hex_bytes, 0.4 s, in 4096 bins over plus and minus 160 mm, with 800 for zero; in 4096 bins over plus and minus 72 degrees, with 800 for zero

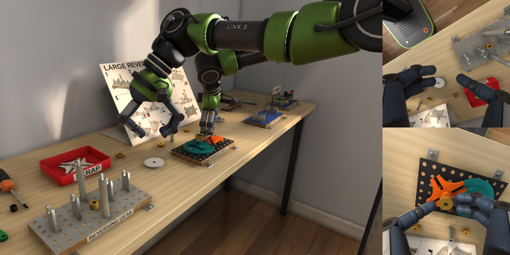R 72 320 817, 0 100 -1, -30 -1 -95, 34, tips 0 -26 130, 12 25 131, -12 25 130. L -82 228 545, 1 100 0, -95 1 -32, 34, tips 0 26 129, 12 -25 131, -12 -24 130. Base. Camera 1177, 1 35 94, 100 -2 0

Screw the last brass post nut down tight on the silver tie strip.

7FB7FD7FD801808289D2680086C7FF8007A17FD8007967FF800800800800800800BC7800800800800800800800800800800800800
